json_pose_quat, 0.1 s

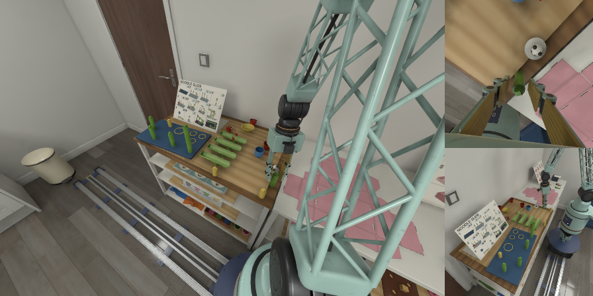R 378 -208 76, -17 6 -98, -29 -96 0, 50. Base. Head -20 43. Camera 58 182 666, 69 -25 -68, -34 -94 0
{"arm": {"position": [0.378, -0.208, 0.076], "rotation": [0.015, -0.985, 0.148, 0.090], "gripper": 0.050}, "base": [0.000, 0.000, 0.000], "head": [-0.348, 0.752]}

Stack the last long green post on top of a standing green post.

{"arm": {"position": [0.378, -0.208, 0.070], "rotation": [0.013, -0.985, 0.148, 0.087]}}
